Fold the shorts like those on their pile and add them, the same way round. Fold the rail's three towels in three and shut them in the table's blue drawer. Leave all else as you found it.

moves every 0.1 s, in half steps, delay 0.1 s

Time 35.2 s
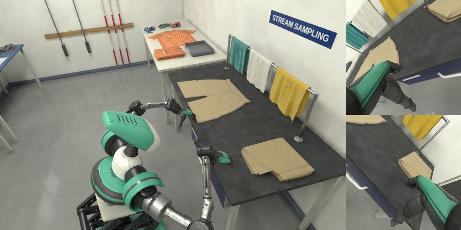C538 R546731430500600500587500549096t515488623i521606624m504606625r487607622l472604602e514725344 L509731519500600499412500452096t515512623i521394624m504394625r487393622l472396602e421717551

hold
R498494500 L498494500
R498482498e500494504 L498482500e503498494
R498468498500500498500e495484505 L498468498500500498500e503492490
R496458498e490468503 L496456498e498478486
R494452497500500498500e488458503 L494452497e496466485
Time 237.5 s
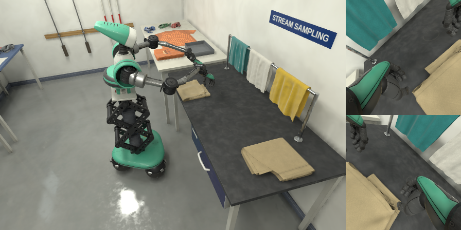C538 R557729641490599504589507545022t515528624i521565626m504566625r487566621l472568609e483682564 L545730694493599491400493497022t515471624i521434626m504434625r487434622l472432609e445659724

hold
B496500500
B484499500
R496496500 B468498500
B455498501
B449498501
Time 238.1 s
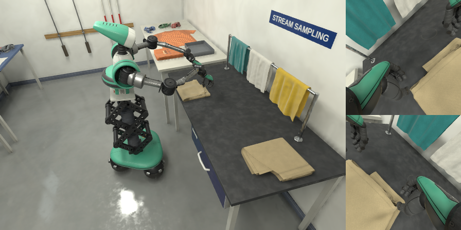C538 R552731639489599504589508545022t515528624i521565626m504566625r487566621l472568609e477682562 L540731693492599491400492497022t515471624i521434626m504434625r487434622l472432609e438659722

B452498501
B464498500
B481499500
hold
hold
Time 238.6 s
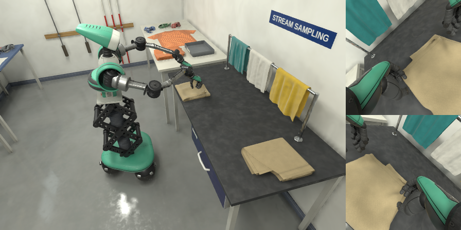C538 R530728633490599504589507545022t515528624i521565626m504566625r487566621l472568609e457682556 L517729687494599492400494497022t515471624i521434626m504434625r487434622l472432609e419659716

hold
hold
hold
hold
hold
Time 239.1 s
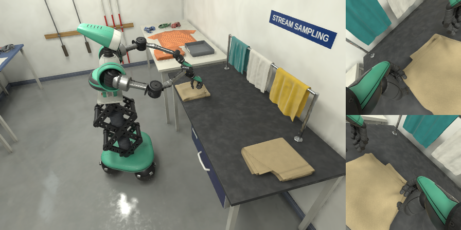C538 R531729633490599504589507545022t515528624i521565626m504566625r487566621l472568609e457682557 L518730687493599491400493497022t515471624i521434626m504434625r487434622l472432609e419659716

R496508502498498498500t500499500i500501500m500501500r500501500l500501500 L497508496502502498500t500501500i500499500m500499500r500499500l500499500
R486514500498496496500t500493500i500507500m500507500r500507500l500507500 L489512489502504496500t500507500i500494500m500494500r500493500l500493500
R478520497499494494500t500488500i500512500m500512500r500512500l500512500 L482514484504506497500t500512500i500488500m500488500r501489500l500488500
R478524497497494494500t500488500i500512500m500512500r500512500l500511500 L480518481504506497500t500512500i500488500m500488500r500488500l501489500
R478528499497494492500m500507500l500507500 L480524479507506495500l500493500
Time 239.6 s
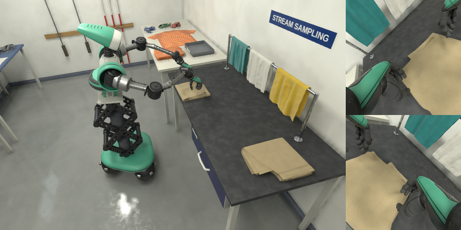C538 R529732633492600503588505548035t515522624i521572626m504572626r487573621l472575610e457684554 L517732685495600493400495499035t515478624i521428626m504428625r487428622l472425610e418659717

R478532499497492492500 L480530479507508495500
R478534497497492492500 L482530480507508495500r500499500
R480532498497494494500 L482530484507508495500
R480532498498496496500 L484530486
R484530496 L485530488
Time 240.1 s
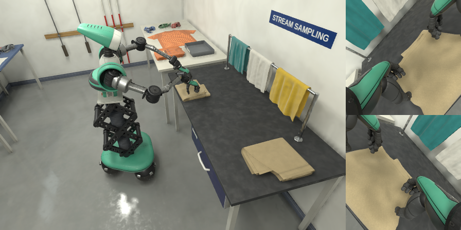C538 R523740633499600500585501553050t515514624i521579626m504579626r487580621l472582610e454688550 L512739680499600500400499506050t515485624i521421626m504421625r487420622l472419610e417660718

R488528497 L489526491e502504496
R492522497 L493520493
R496512500 L497510496
hold
hold
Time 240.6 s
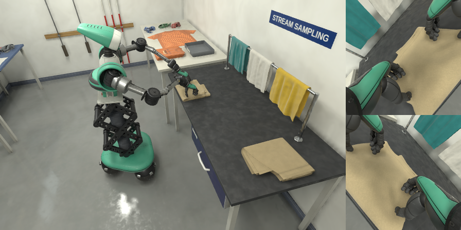C538 R521746632500600500585500553050t515514624i521579626m504579626r487580621l472582610e453691548 L510745678500600500400500506050t515485624i521421626m504421625r487420622l472419610e417662718

hold
hold
hold
R498500500 L498498500
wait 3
L498500500
R498500500 L498502500
R498502500 L500504500
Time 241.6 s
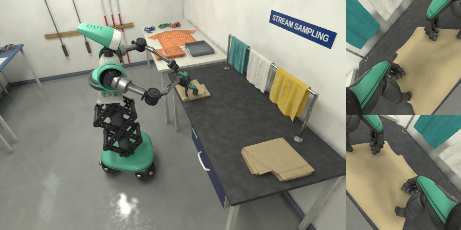C538 R521746632500600500585500553050t515514624i521579626m504579626r487580621l472582610e453691548 L509745678500600500400500506050t515485624i521421626m504421625r487420622l472419610e417662718

R500504500 L500504500
R500504500 L500504500
R498504500
R498504500 L500504500
R500504498
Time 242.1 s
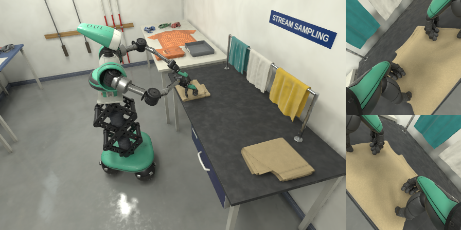C538 R520747632500600500585500553050t515514624i521579626m504579626r487580621l472582610e453691548 L509746678500600500400500506050t515485624i521421626m504421625r487420622l472419610e417663718

R500504500 L498504500
hold
L500504500
L500504500
R500504500i500500499
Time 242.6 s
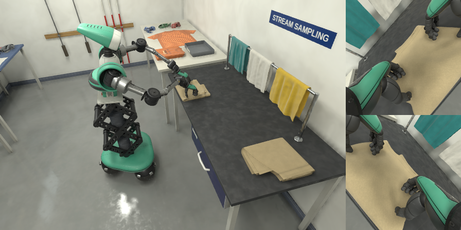C538 R520747632500600500585500553050t515514624i521579626m504579625r487580621l472582610e452691548 L509747678500600500400500506050t515485624i521421626m504421625r487420622l472419610e417663718

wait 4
Ri500499501 L500502500i500501499
hold
L500502500
R498504500m500500499 L500502500
hold
Rt500500501 Li500501501
Lt500501500
Rm500500501
Lt501501500
R494504497 L496502500
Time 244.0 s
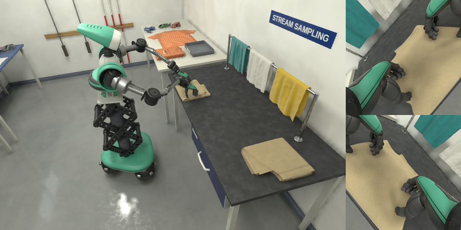C538 R520748632500600500585500553050t515515625i521579626m504579625r487580621l472582610e452691548 L509748678500600500400500506050t515486624i521421626m504421625r487420622l472419610e417664718

R488504497t500499499 L490504499
R484504496 L484502496
R484504496i501500499 L482502496
R485504494 L484504496
R484504496t501498500 L486504496
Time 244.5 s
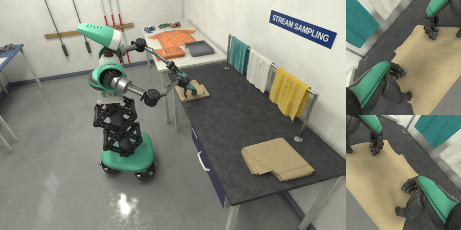C538 R518748632500600500585500553049t515515624i521579625m504580625r487580621l472582610e452692546 L506748677500600500400500506051t515486624i521420626m504420625r487420622l472419610e416663719

R484504496m499500500 L484504496
R484504496 L484502496t499500500
R484504496 L484504496
R484504496i499500501 L484504496
R485504494t500497501m500499500 L484504496i501502499
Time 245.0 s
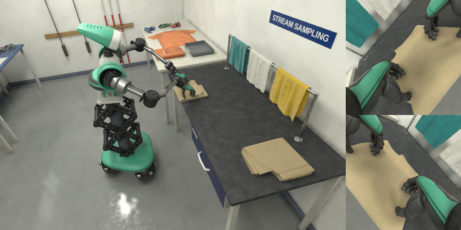C538 R514748631500600500584500553049t515515624i522579625m503580625r487580621l472582610e451692544 L503748676500600500400500506050t515486624i521420626m504420625r487420622l472419610e414663721

R484504496m501499500 L484504496
R484504496 L484504496t500501500
R485504494t501497500 L484504498
R485504494 L484504496
R484504496 L484504496
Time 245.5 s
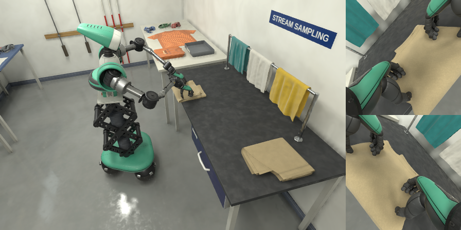C538 R510748630500600500585500553049t515515625i521579626m504579625r487580621l472582610e450693541 L499748676500600500400500506050t515486624i522421625m504421625r487420622l472419610e412663723

Ri500501500 Lt501501500
Li499502501
hold
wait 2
R494490497502500498500t500492500i500507500m500506501r500506500l501506500 L492490501500500498500t500506500i500495500m500494500r500494500l500494500
R489476495505500493500t500484499i500515499m500513500r500511500l500511498 L488474501499500492500t500514500i500488500m500489500r500488500l501492500
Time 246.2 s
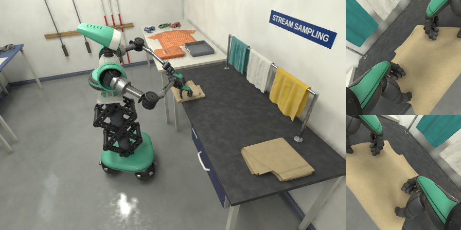C538 R509748629500600500585500553050t515514624i521579626m504579625r487580621l472582610e449693540 L498748675500600500400500507051t515486624i521421626m504421625r487420622l472419610e411663724

R485464492505502489500t500482499i500517499m500516500r500512500l500510498 L484460498499500488500t500517500i500484500m500488500r500488500l501492499
R483458492507500489500t500492500i500507500m500508500l500505498 L482456496499500488500t500510500i500491500m500493500l500494498
R481466490508500487500t500501500l500502499 L478464497500500486500t500501500i500498500
R479480487510500485500i500497500m500498499 L476474497498502484500t500497500
R474492485512500481500t500503500i500498500l501499501 L470488496498502480500
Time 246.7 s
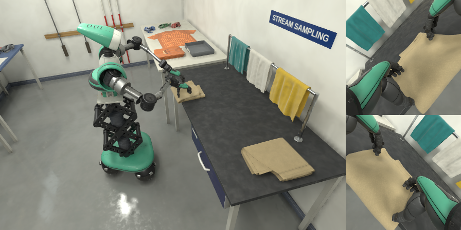C538 R506740628509599506584489553081t515498624i521594625m504594626r487593621l472593608e446692533 L494739675510599500401510506080t515502624i521406626m504408625r487407622l472407608e405662729

R468498482513500477500m500499500 L464498496499500476500
R460502477515500476500l501500500 L456502495497500471500e452532526
R455504474515500476500l500501500 L450502494498500469500e447534526
R451504472517500474500 L444504495498500469500e443538523
R451502472518500472500 L442504495498500468500e441538519
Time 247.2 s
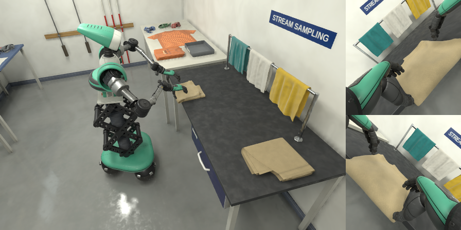C538 R497739623529594518580466550076t515501624i521592625m504592625r487593621l473593608e436695521 L485738674533595498406533507077t515499624i521407626m504408625r487407622l472406608e393668736

R451506472518500472500 L442506495498500468500
R453504472518500472500 L444504495498500466500
R459506475518500472500 L450506496498500466500
R466506478518500472500e456508479 L460506497498500466500
R478510483518500472500e465512488 L472506499498500468500
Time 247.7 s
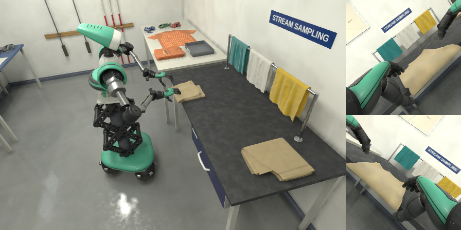C538 R486739616551580532568440542076t515501624i521592625m504592625r487593621l473593608e421697510 L472738673559581496420559505077t515499624i521407626m504408625r487407622l472406608e379678740

R485512488518502472500 L480510500498500468500
R491516491518502472500 L486516500498500468500
R493520491518502472500 L488520501498500466500
R493526493516502472500 L490524501498498468500
R493528495515502474500 L492530501500498470500e523538479
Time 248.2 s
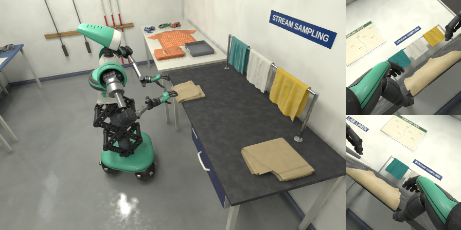C538 R482741613569559542551419531076t515501624i521592625m504592625r487593621l473593608e413702509 L468739673580559495441581504077t515499624i521407626m504408625r487407622l472406608e377686738

R495530495515502474500 L492532501499498472500e525538475
R497532496515502476500 L494534499499500472500
R497532496513502477500 L494534499499500474500
R496532498513500479500 L496532500499498476500
R498528498510500481500 L498530500499498478500
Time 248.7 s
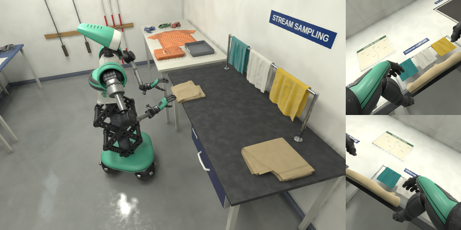C538 R481748612580536547531407518076t515501624i521592625m504592625r487593621l473593608e411711516 L466747673593536496464593502077t515499624i521407626m504408625r487407622l472406608e382696732

R500528500510502483500 L498528500498498480500
R500524500510502485500 L498526500500500482500
R498520500508500487500 L498520500500500486500
R498512500 L500512500
R500504500 L500504500500498498500
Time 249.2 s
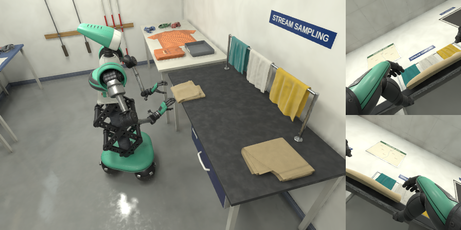C538 R481754612585519550516402509076t515501624i521592625m504592625r487593621l473593608e412718524 L466753673598519496481598501077t515499624i521407626m504408625r487407622l472406608e386705724

L500500500
L500500500500500500500
hold
hold
R505498505 L506498497
R511496511 L515496494
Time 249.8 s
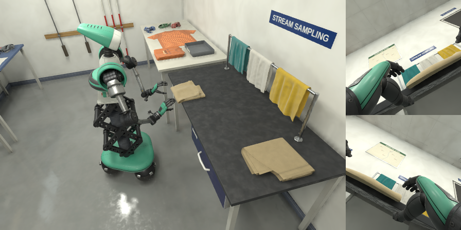C538 R481754612585518550516402509076t515501624i521592625m504592625r487593621l473593608e412718525 L466753673598518497482598501077t515499624i521407626m504408625r487407622l472406608e386706723

R516496516500502498500 L523496493
R518496518 L527496493
R522496521 L531496494
R524494521 L533496496500500498500
R526496519 L535496496
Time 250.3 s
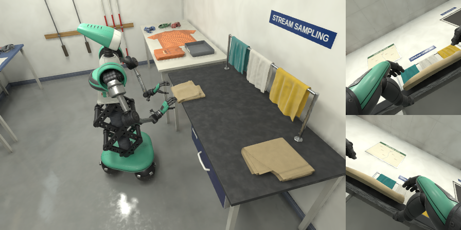C538 R485754616586517549515402509076t515501624i521592625m504592625r487593621l473593608e413720528 L472753671598518497482598501077t515499624i521407626m504408625r487407622l472406608e389707721

R526498515 L532498498
R526498515502500500500 L532498500e520498488
R525498513 L530498500
R523498511 L524498501
R517500506 L520500502
